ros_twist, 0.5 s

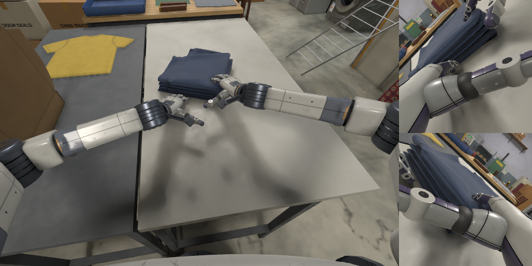R 689 -123 25, 36 13 -92, 87 32 38, 96, tips 122 1 32, 26 133 108, 4 140 113, -16 134 107, -36 119 90. L 611 51 0, 24 -7 -97, -92 30 -25, 96, tips 122 -2 32, 25 -133 108, 7 -135 117, -15 -134 108, -35 -118 91. Base. Head -3 52. Camera 125 -4 517, 62 -3 -78, -5 -100 0

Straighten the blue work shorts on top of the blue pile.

right_twist: {linear: {x: -0.011, y: -0.007, z: 0.049}, angular: {x: 0.01, y: 0.01, z: 0.02}}
right_gripper: {position: 0.096}
right_thumb: {thumb_x: 0.000, thumb_y: 0.000, thumb_z: 0.000}
right_index: {index_x: 0.000, index_y: 0.000, index_z: 0.000}
right_middle: {middle_x: 0.000, middle_y: 0.000, middle_z: 0.000}
right_ring: {ring_x: 0.000, ring_y: 0.000, ring_z: 0.000}
right_little: {little_x: 0.000, little_y: 0.000, little_z: 0.000}
left_twist: {linear: {x: 0.001, y: -0.013, z: -0.004}, angular: {x: 0.00, y: 0.02, z: 0.00}}
left_gripper: {position: 0.096}
left_thumb: {thumb_x: 0.000, thumb_y: 0.000, thumb_z: 0.000}
left_index: {index_x: 0.000, index_y: 0.000, index_z: 0.000}
left_middle: {middle_x: 0.000, middle_y: 0.000, middle_z: 0.000}
left_ring: {ring_x: 0.000, ring_y: 0.000, ring_z: 0.000}
left_little: {little_x: 0.000, little_y: 0.000, little_z: 0.000}
cmd_vel: {linear: {x: 0.000, y: 0.000}, angular: {z: 0.000}}
head: {pan: 0.00, tilt: 0.00}
